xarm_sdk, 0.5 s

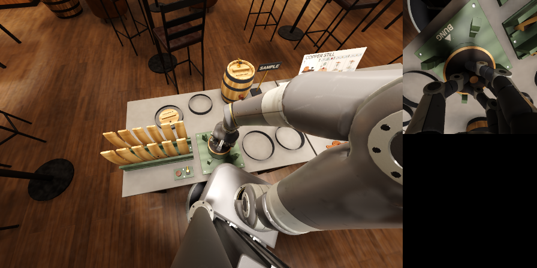R 278 215 124, 0 5 -100, 2 100 5, 14, tips 0 -13 174, 30 -2 174, 0 24 179, -30 -2 174. Base. Camera -6 185 797, 37 20 -91, 47 -88 0
arm.set_servo_cartesian([278.3, 214.5, 123.5, 177.0, 0.0, 178.8])
arm.set_gripper_position(76)
arm.move_thumb(0.0, -12.7, 174.3)
arm.move_index(30.3, -1.8, 173.5)
arm.move_middle(0.0, 24.3, 179.3)
arm.move_ring(-30.3, -1.8, 173.5)
base.move(0.0, 0.0, 0.0)

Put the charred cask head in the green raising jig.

arm.set_servo_cartesian([278.6, 215.1, 120.8, 176.1, -0.1, 178.8])
arm.set_gripper_position(0)
arm.move_thumb(0.0, -0.1, 168.8)
arm.move_index(30.3, -2.0, 173.5)
arm.move_middle(0.0, 1.2, 170.3)
arm.move_ring(-30.3, -1.9, 173.5)
